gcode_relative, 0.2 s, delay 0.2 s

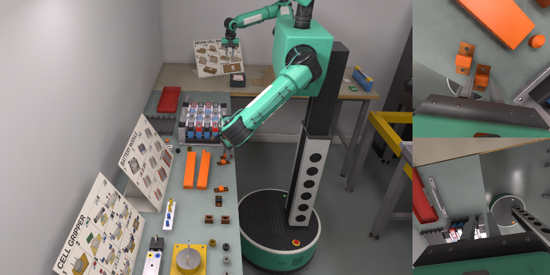R 358 -507 350, -1 0 -100, -100 0 1, 26. L 373 119 18, -1 -1 -100, 41 -91 1, 30. Base. Camera 448 1534 1056, 2 -84 -55, -100 -3 1

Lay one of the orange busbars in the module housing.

T2 G91 G1 X4.1 Y-5.0 Z48.0 A0.0 B-0.2 C-0.9 S17.3
